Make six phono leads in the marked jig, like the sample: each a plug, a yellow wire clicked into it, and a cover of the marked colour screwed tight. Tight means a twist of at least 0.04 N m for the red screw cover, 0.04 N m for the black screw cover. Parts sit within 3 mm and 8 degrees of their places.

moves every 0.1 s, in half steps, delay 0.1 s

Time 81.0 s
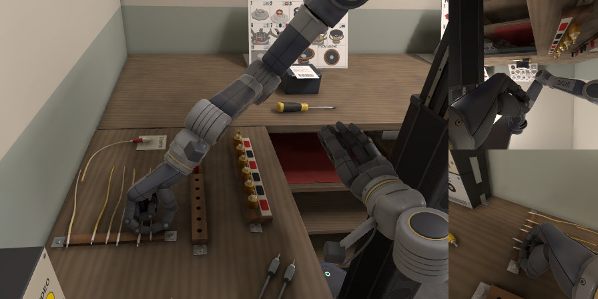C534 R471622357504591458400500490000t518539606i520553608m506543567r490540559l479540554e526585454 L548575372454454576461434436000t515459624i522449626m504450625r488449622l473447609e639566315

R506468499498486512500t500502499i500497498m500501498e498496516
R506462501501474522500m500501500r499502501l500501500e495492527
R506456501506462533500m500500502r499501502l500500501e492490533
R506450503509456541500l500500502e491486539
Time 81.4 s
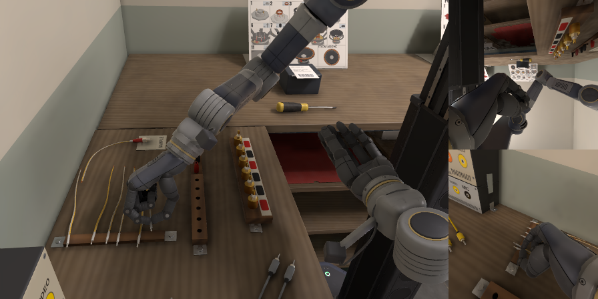C534 R471615357499591459404487475000t518539607i519553608m506544565r490541558l478541553e526584457 L548575372454454576461434436000t515459624i522449626m504450625r488449622l473447609e639566315

R509444507512452547500e487480544
R512440513515452553500e482472551
R512438517515452557500
R519438522515452559500
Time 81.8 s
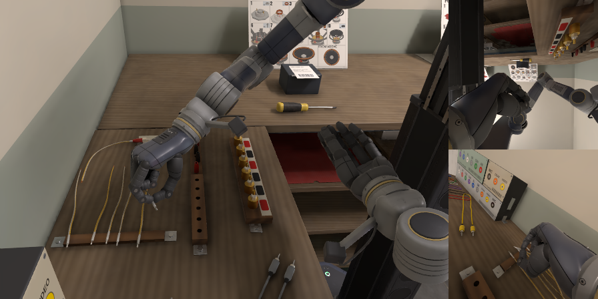C534 R472602359478590464430459442000t518539607i519553608m506544567r490542560l478541554e523580467 L548575372454454576461434436000t515459624i522449626m504450625r488449622l473447609e639566315

R528440527518452560500
R540448531520454560500m500500501r500500501
R553460534522454560500e485432570
R563472534523452558500t500503498i500496498r501500500e490430566
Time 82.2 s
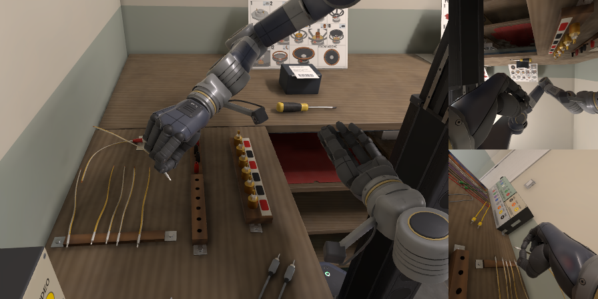C534 R478590365451579463478447418000t518539607i519553608m506544567r490542560l478541554e519570481 L548575372454454576461434436000t515459624i522449626m504450625r488449622l473447609e639566315

R567484534523452556500t500504498m500501499r500500499l501500499e497436559
R570496531521454554500i501495497m500501498r500501498l501500498e504446550
R570506527518456550500t500505497m500501497r500501497l500501498
R569512524516456546500l500501498
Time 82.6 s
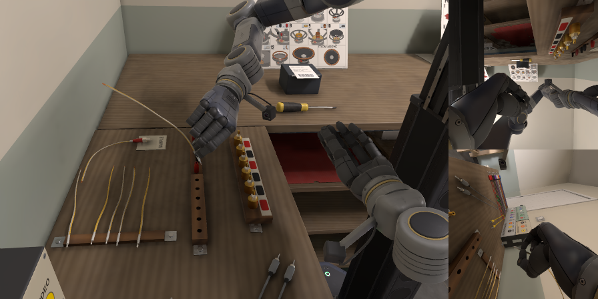C534 R493587371435561454529464412000t518538606i519552608m506545566r490542559l479541553e519557494 L548575372454454576461434436000t515459624i522449626m504450625r488449622l473447609e639566315

R567516520513458543500m500500498r500501498
R565522516511462537500
R560528511508466533500
R551534504504470530500
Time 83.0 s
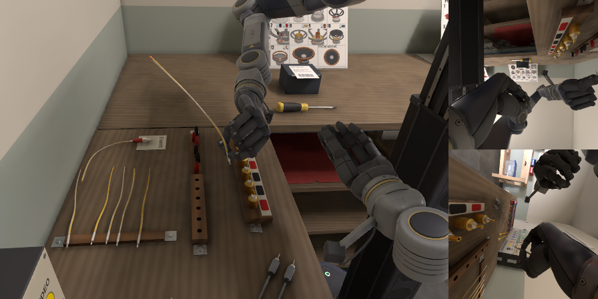C534 R507590375435545438563486423000t518539606i519552608m506545563r490543557l478542552e523552501 L548575372454454576461434436000t515459624i522449626m504450625r488449622l473447609e639566315

R544536498501472526500t500504498 Lt500498499
R538536495499476522500i501496498
R531534494496482519500t500503498i501497498m500500501r500499500
R525528493499488510500m500500502r500499502l501499502
